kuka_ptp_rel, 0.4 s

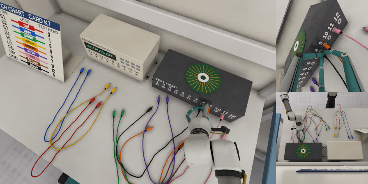R joints 120 72 -122 95 -115 32 39, 742 -422 59, 80 0 -60, -60 -1 -80, 2, tips 0 0 195, 10 4 198, -10 4 198. Torso joints 262. Base. Camera 386 -288 724, 40 21 -89, 47 -88 0

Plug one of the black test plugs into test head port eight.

PTP_REL {A1 -0.31, A2 -0.61, A3 0.15, A4 -0.87, A5 0.55, A6 -0.29, A7 -0.39}
GRIP(11.7)
